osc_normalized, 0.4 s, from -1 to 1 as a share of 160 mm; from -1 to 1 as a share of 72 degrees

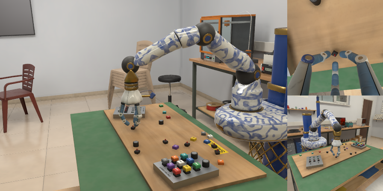R 631 -8 47, 1 -1 -100, 64 77 0, 28, tips 0 -22 147, 19 11 147, -19 11 146. Base. Camera 892 1092 462, -27 -93 -25, -96 28 -4

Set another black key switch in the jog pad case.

[0.002, 0.004, -0.110, 0.000, 0.000, -0.007, 0.60, 0.000, 0.000, 0.000, 0.000, 0.000, 0.000, 0.000, 0.000, 0.000, 0.000, 0.000, 0.000]
